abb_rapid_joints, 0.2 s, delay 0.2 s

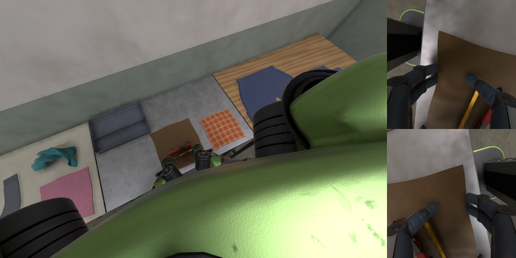R joints -60 -38 124 -39 -74 -103, 218 -114 17, 0 0 -100, -99 16 0, 46, tips 0 -32 145, 12 31 146, -12 32 146. L joints -69 -31 120 -39 -83 -98, 215 64 17, 0 0 -100, 98 18 0, 47, tips 0 33 145, 12 -31 146, -12 -31 146. Torso joints 680. Base. Head -24 67. Camera 82 -23 861, 35 -16 -92, -40 -91 0
T_ROB_R: MoveAbsJ [-60.0,-38.0,123.7,-38.9,-73.6,-103.3], vmax, fine, tool0;
T_ROB_R: g_MoveTo 46.0;
T_ROB_R: Set_thumb [0.0,-31.9,145.5];
T_ROB_R: Set_index [11.5,30.7,146.4];
T_ROB_R: Set_middle [-11.5,31.7,146.4];
T_ROB_L: MoveAbsJ [-68.6,-30.8,120.3,-39.4,-82.7,-98.2], vmax, fine, tool0;
T_ROB_L: g_MoveTo 46.6;
T_ROB_L: Set_thumb [0.0,33.0,145.4];
T_ROB_L: Set_index [11.5,-30.7,146.5];
T_ROB_L: Set_middle [-11.5,-30.7,146.4];
Set_torso [679.9];
Set_base [0.0,0.0,0.0];
Set_head [-23.8,67.4];

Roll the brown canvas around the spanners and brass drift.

T_ROB_R: MoveAbsJ [-59.8,-37.9,123.1,-38.9,-73.4,-103.2], vmax, fine, tool0;
T_ROB_R: g_MoveTo 25.3;
T_ROB_R: Set_thumb [0.0,-27.0,145.5];
T_ROB_R: Set_index [11.5,24.1,146.3];
T_ROB_R: Set_middle [-11.5,26.2,146.4];
T_ROB_L: MoveAbsJ [-68.8,-31.0,119.9,-39.5,-82.3,-97.7], vmax, fine, tool0;
T_ROB_L: g_MoveTo 25.9;
T_ROB_L: Set_thumb [0.0,27.0,145.4];
T_ROB_L: Set_index [11.5,-24.5,146.4];
T_ROB_L: Set_middle [-11.5,-24.5,146.4];
Set_torso [679.0];
Set_base [0.0,-0.1,0.0];
Set_head [-23.7,67.2];
